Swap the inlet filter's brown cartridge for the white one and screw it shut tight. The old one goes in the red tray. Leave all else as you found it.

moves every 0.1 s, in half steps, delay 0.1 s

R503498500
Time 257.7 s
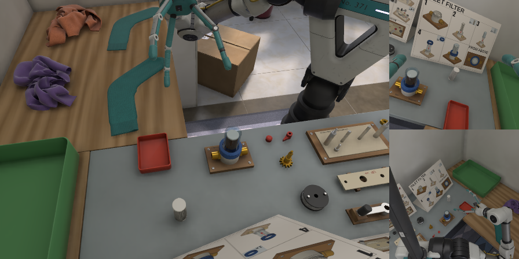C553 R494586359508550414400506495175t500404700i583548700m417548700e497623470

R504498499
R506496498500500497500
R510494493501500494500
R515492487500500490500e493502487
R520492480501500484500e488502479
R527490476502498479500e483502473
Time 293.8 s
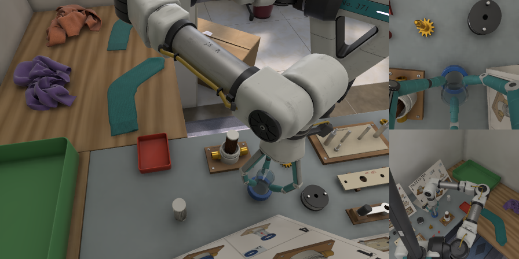C553 R540633316500600500474500403034t500477698i520512699m479512698e475553375

Rt500499500i501501500m499501500
Rt500499500i501501500m499501500
Rt500498500i502501500m498501500
R503498500t500494500i505502500m495502500
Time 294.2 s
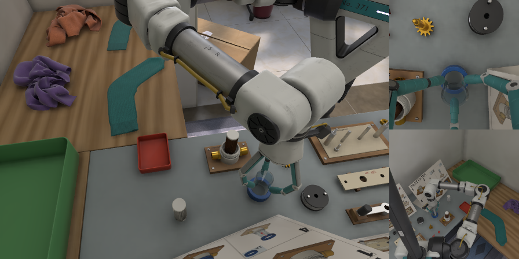C553 R540634316500600500474500403039t500475698i522513699m477514699e475554375

Rt500492500i506503500m494503500
Rt500494500i505503500
Rt500497501
hold
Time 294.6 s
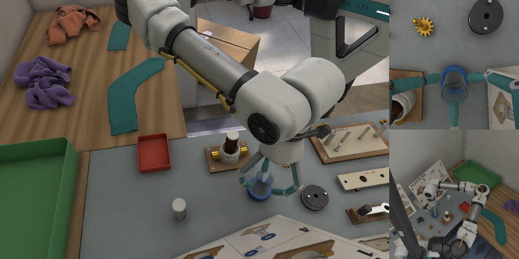C553 R540634316500600500474500403053t500467699i528516699m472517699e475554375

Rt500499501m499500501
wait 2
R503472500
R503442500500502500500e498468511
R501414502494506495500e493458527
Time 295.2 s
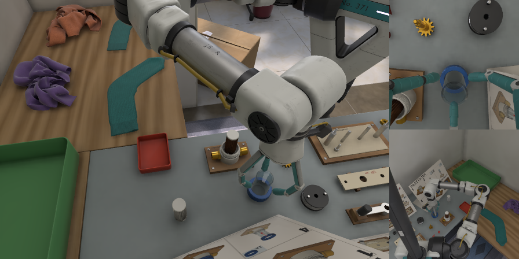C553 R540632316500600500474500403056t500466700i529517699m470517700e475553375

R499402508486510490500
R491402519480516485500
R482408530474520481500
R471422545470522479500
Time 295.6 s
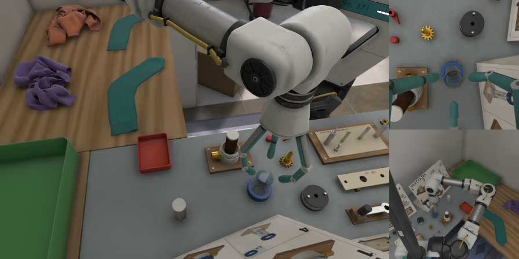C553 R539616317506599491468493406056t500466700i529517699m470517700e473547382

R460440561469522478500
R452460574469522478500
R447478580470522479500e466546699
R445492584470522479500e484552715
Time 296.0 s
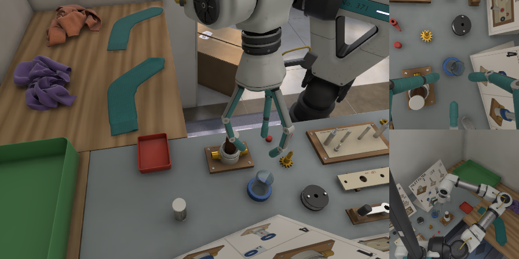C553 R533606326515595472454481413056t500466700i529517699m470517700e465549408

R446504583470522479500e506558722
R455530571469522478500e527566717
R467556553470522479500e541564695
R482578533477516482500e542548645
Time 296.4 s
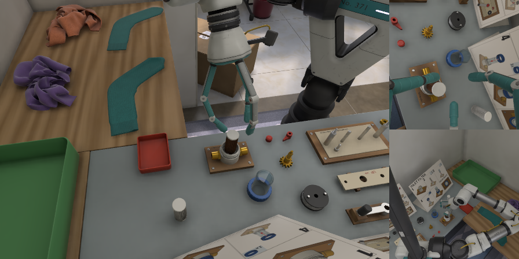C553 R524608338522585452440473424056t500466700i529517699m470517700e464558443

R494588516485512489500
R501580504
R504566502
R503540500
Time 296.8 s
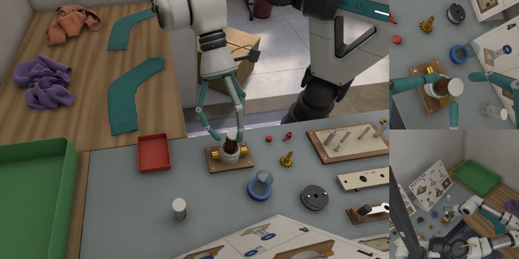C553 R523622340523579443434470431056t500466700i529517699m470517700e470565461

R503518500
R503504500500500500500
Rt500503500i498499501m503499500
Rt500509500i493496501m508496500
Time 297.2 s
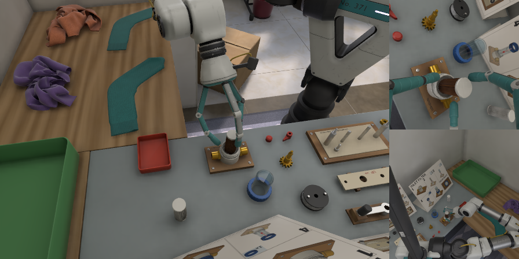C553 R523625340523579443434470431056t500466700i529517699m470517700e470566462

Rt500513500i490494501m511494500
Rt500512500i489494500m511494500
Rt500504499i494497499m505497499
Rt500508497i489494496m510494496
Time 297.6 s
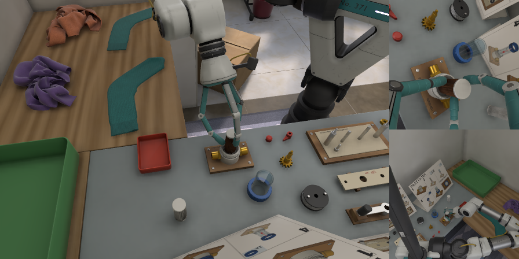C553 R523625340524579443434470431030t500479700i519511700m481511700e470566462

Rt500512496i484491494m516491494
Rt500513497m516491495
Rt500512497
Rm516490495
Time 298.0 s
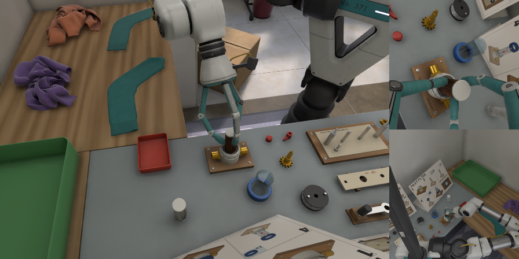C553 R523625341523579443434471431027t500481699i517510699m482510699e470566462

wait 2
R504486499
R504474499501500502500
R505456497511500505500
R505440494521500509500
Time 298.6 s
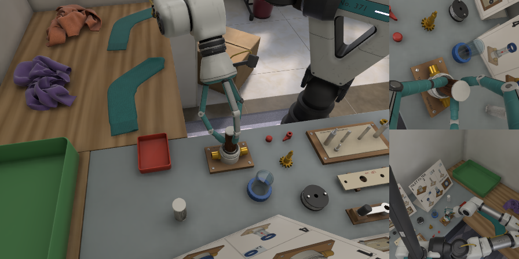C553 R522623341523580444434471431026t500481699i515509699m483511699e470566462

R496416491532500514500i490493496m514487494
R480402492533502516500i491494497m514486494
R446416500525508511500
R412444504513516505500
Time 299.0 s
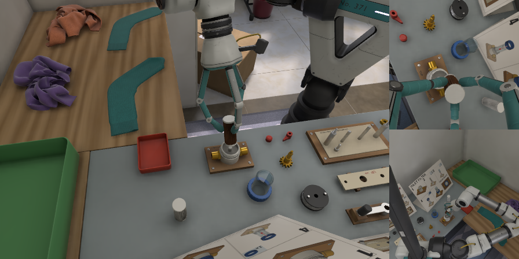C553 R520610340517589458435478427024t500481699i514508698m483511699e465560448

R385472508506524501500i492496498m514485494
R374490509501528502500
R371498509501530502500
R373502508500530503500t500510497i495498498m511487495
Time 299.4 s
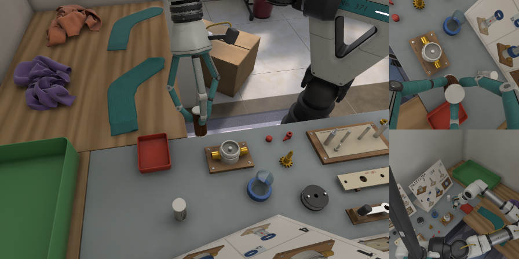C553 R500606342511591460426480436024t500481699i514508699m483510699e466559452

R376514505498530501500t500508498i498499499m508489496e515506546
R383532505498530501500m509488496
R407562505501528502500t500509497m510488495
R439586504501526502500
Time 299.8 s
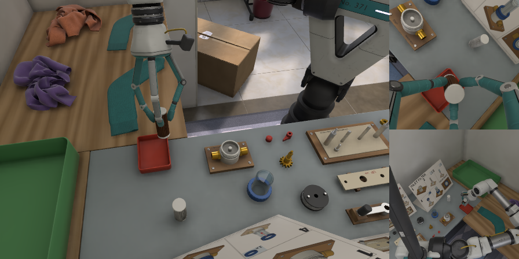C553 R478610343504591458416480450025t500480699i514508698m482510699e469561459

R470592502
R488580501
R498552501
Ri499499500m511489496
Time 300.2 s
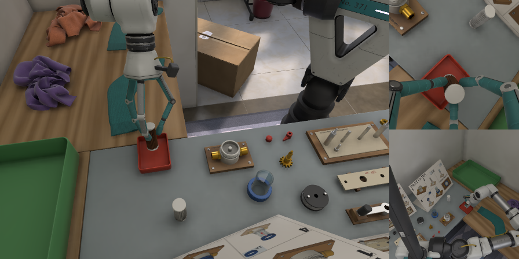C553 R472624343500591459412480457025t500480699i514508698m482510699e470564461

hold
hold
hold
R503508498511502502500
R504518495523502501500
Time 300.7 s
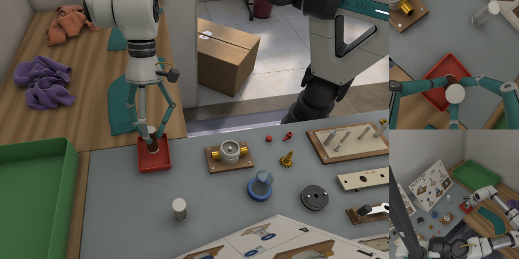C553 R472627343499591458412480457025t500481699i515509699m482510699e470564462

R503526490533500501500
R503530490534500503500
R504526495526500501500
R504522499t500507498m508491496
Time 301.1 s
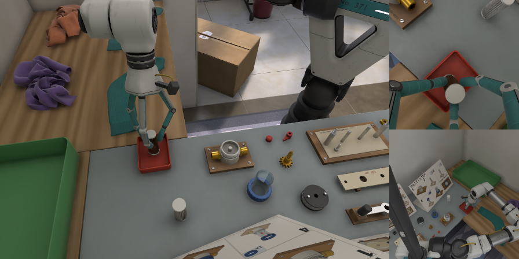C553 R472631343499596473412487455025t500481699i515509699m482510699e466564451

R503514500506500501500t500502500i499500500m503497499
Rt500499500i501500500m499500500
Rt500499500i501501500m498500500
Rt500498500i502501500m498501500
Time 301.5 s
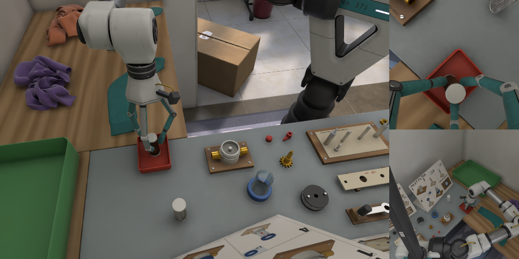C553 R472634343499598479412489455027t500480699i515509699m482511699e465564447

Rt500498500i502501500m498501500
Rt500494500i506504500m495503500
Rt500489500i511507500m491505500
Ri510506500
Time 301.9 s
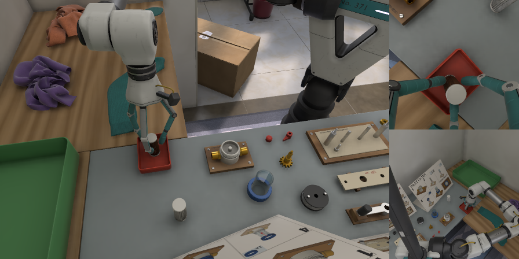C553 R472635343499598479412489454034t500476699i519511699m479512699e465564447

hold
hold
hold
R503468500t500502500i499499500m501499500
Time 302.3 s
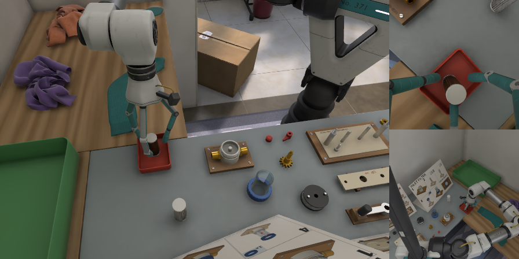C553 R472635343499598479412489454054t500467699i528517699m471517699e465564447

R503438500t500503500i496497499m504497499e501478502
R505404497t500501500i499499500m501499500e500472493
R510390490t500503500i496498500m504498500e498468487
R520396473497492507500t500499501i501501501m499501501
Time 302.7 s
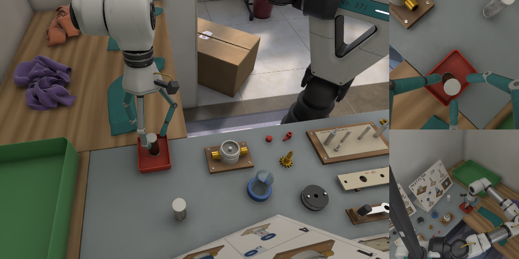C553 R472624343499598479412489454049t500469699i526515699m473515699e465561446

R530416456492484513500
R541444441490476520500
R547470432486472525500
R548486426484470526500
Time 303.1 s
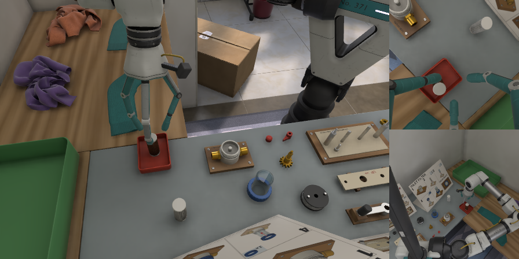C553 R476611335493596474418480447050t500468700i527516700m473515700e464557440

R550494425483468527500
R550498425483468527500
R550500425483468527500
R550500425483468527500e499494451
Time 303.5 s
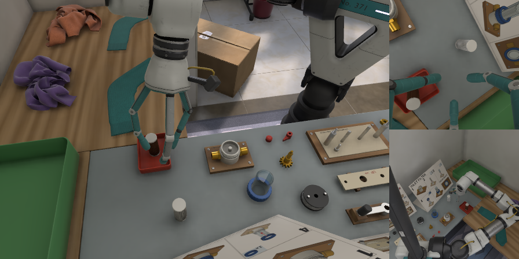C553 R483610321484592464433463436050t500468700i527516700m473515700e463555430

R548504426483468527500e501494453
R544518431483468527500
R539534438483468524500
R528548453486472522500
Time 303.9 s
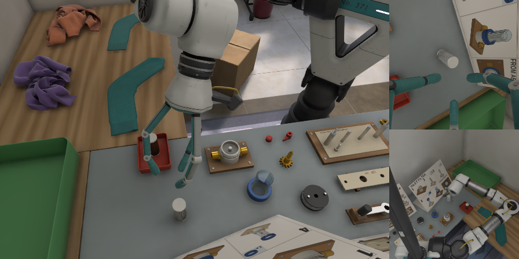C553 R490612308477585452453447429050t500468700i527516700m473515700e463554421

R518554470488478518500
R510540486
R507522495
hold
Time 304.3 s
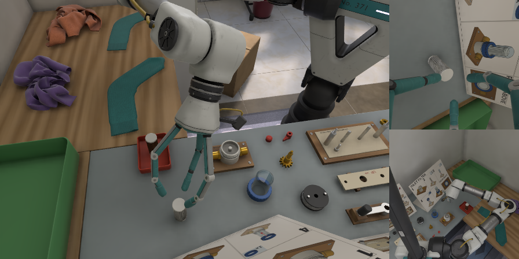C553 R492620302476579444467439428050t500468700i527516700m473515700e462558417

hold
hold
R502516499
R503534498
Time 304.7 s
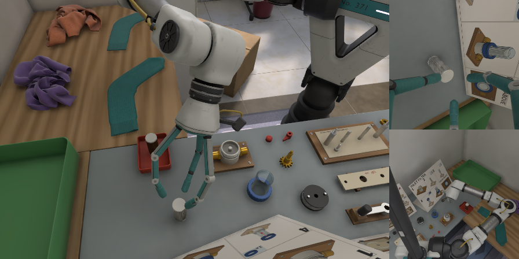C553 R492620302476579444467439428050t500468700i527516700m473515700e462558417

R502552496
R502558496
R502552496
R503540498
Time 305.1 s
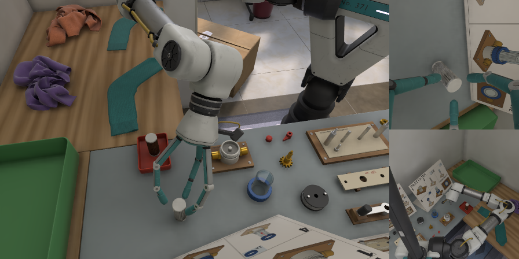C553 R492629301476579444467439428050t500468700i527516700m473515700e462562416

R504524499
hold
R503502500
Rt500504500i497498500m503499500
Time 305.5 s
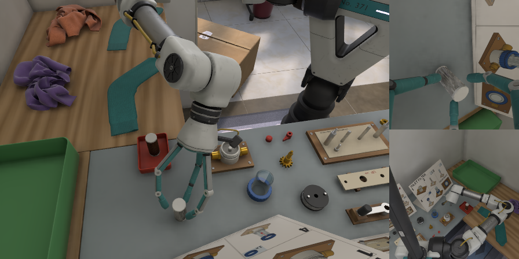C553 R492633301476579444467439428050t500468700i527516700m473515700e462564416

Rt500509500i493495500m508496500
Rt500513500i489494500m511494500
Rt500504499i496498499m504497499
Rt500508497i490495497m509494497
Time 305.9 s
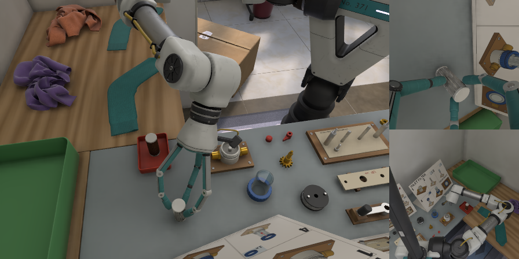C553 R492634301476579444467439428031t500479700i519511700m481511700e462564416

Rt500511496i485491495m515492495
Rt500512497i484491495m516492495
hold
Rt500509498m515492495
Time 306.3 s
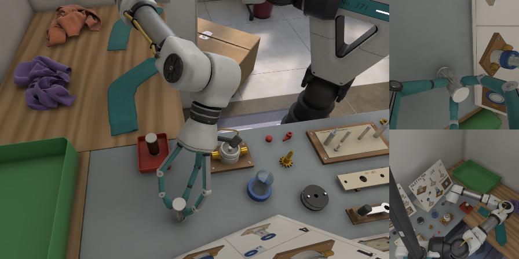C553 R492634301476579444467439428026t500482698i518510699m482510699e462564416

hold
Ri484493495
hold
hold
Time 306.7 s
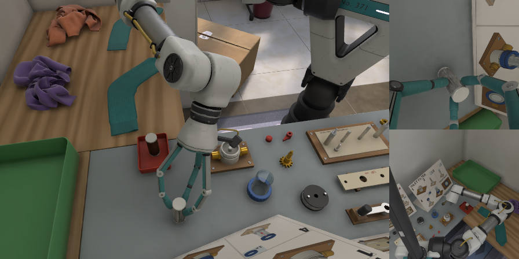C553 R492634301476579444467439428026t500482698i518510699m482510699e462564416

R503470500512500496500
R503436500523500491500e503458480
R504400502531500488500m517494495
R509382509532498487500
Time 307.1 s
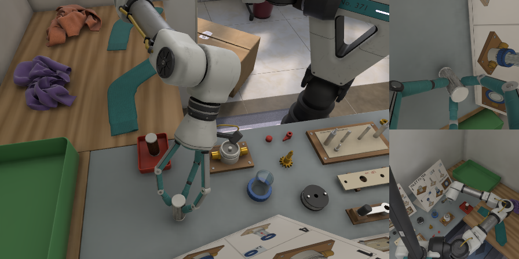C553 R492628302478584450465446424026t500483698i517510699m482509699e462562414

R521380526525488490500
R537394548514478495500
R555426574506468498500
R568460592503464500500t500507498i483494495
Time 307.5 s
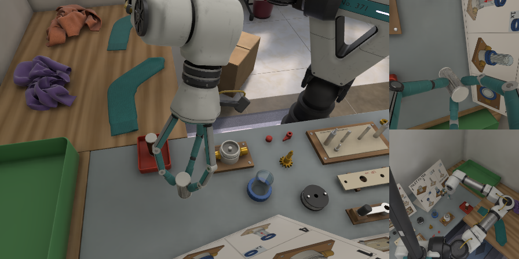C553 R496610307486591460469458415026t500483698i517510699m482510699e463552412

R577484600502464499500e495502580
R579494603500464500500
R581496602500464500500
R579502601502462499500
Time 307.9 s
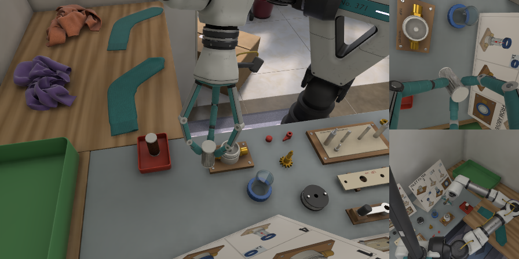C553 R509607324495591458488458410026t500483698i517510699m482510699e463551424

R571522589502466499500
R558544574502472499500
R539556548
R522554524i483494494m517494494
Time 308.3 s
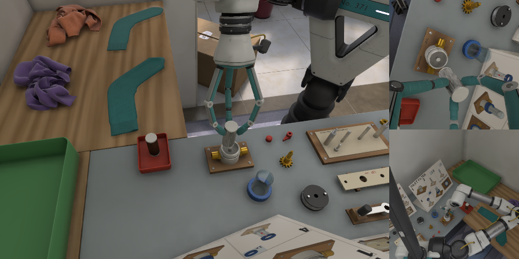C553 R521611338503591458505458410026t500483698i517510699m482510699e463555435

R510536507e502512516
hold
R503504500
hold
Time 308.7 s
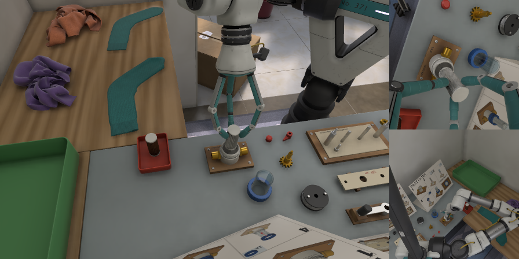C553 R523617340504591458506458409026t500483698i517510699m482510699e463557437

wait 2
R503500500t500506498i482495494m517495494
R504506502497500500500
R502510503494500499500
R503512505494500499500m517495495
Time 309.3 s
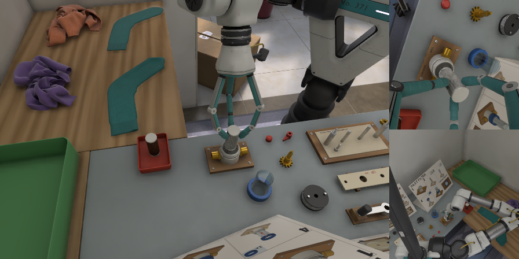C553 R523618340504591458506458410026t500483698i517511699m482510699e463557438

R502512503
R503512500
R503514500t500505499m518495495
R503512500
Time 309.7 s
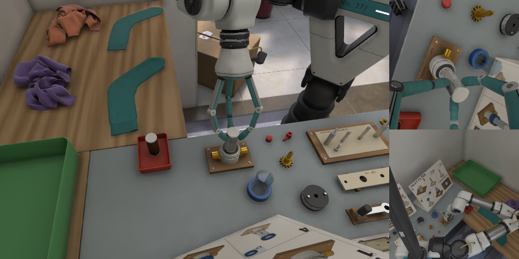C553 R523620340504590456506455411026t500483698i517511699m482510699e464559440

R503512500
R504512499m519495494
R504510499
Ri483495494
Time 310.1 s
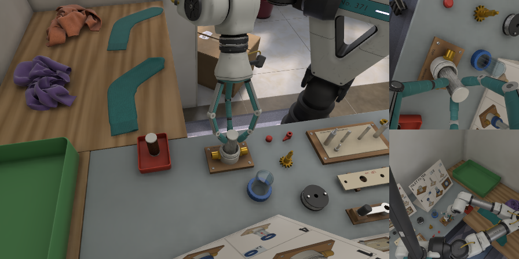C553 R523623340504590456506456411026t500483698i517511699m482511699e464560440

R503502500m518495494
hold
hold
Rt500503499i486496496m514496496
Rt500501500i495498499m505499499
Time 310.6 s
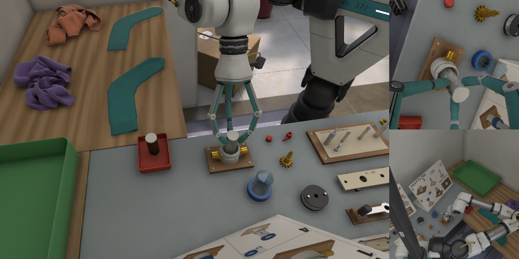C553 R523624341504589456506455411027t500483698i518511699m482511699e464560440

Rt500499500i501500500m499500500
Rt500499500i501501500m499501500
Rt500498500i501501500m499501500
Rt500498500i501501500m498501500
Rt500493500i504502500m496502500
Rt500491500i506503500m494503500
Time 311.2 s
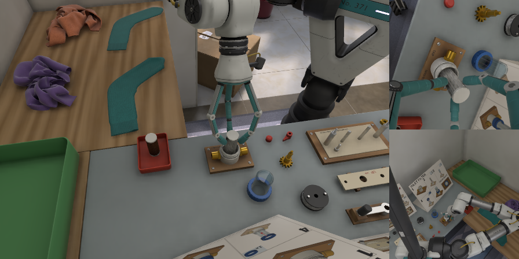C553 R523624340504590456506456411031t500481698i520512699m480512699e464560440

Rt500492501m496502500
Rm497501500
R503494500t500496501i503501501m497501501
R503472500t500495500i504502500m495502500
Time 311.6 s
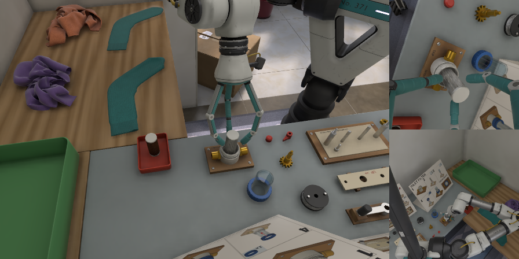C553 R523624340504590456506456411046t500471699i525515699m475515699e464560440

R504444499i504502500m496502500
R512418489
R523406474506500501500t500499500e496454449
R539424445518500502500e498440376
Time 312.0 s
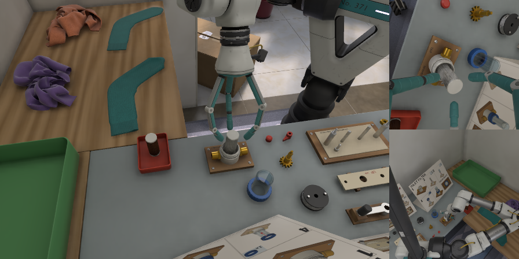C553 R523617340504589456506455411056t500466699i529517699m470517699e464558439

R558454419532500504500
R569482401541500505500
R573498396543500506500
R568522407542500507500
